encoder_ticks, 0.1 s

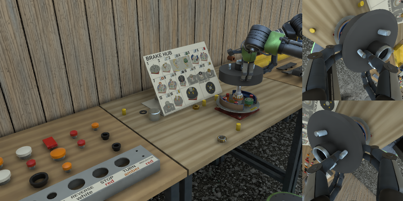R joints -46 -28 127 -28 -43 -150, 361 -17 218, 35 14 -93, -84 -40 -37, 48, tips 0 -34 144, 12 31 147, -12 31 146. L joints -1 -21 123 56 -72 113, 396 80 218, 18 -34 -92, 39 -84 38, 48, tips 0 34 144, 12 -31 146, -12 -31 146. Torso joints 837. Base. Camera 118 1201 618, 51 -75 -43, -84 -55 -5
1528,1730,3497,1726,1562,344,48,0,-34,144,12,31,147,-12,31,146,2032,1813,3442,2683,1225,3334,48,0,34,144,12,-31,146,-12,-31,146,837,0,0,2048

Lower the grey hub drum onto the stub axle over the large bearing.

1526,1714,3466,1672,1623,401,33,0,7,127,12,-5,133,-12,-4,134,2044,1805,3410,2717,1249,3279,33,0,-6,127,12,4,134,-12,4,134,838,0,0,2048
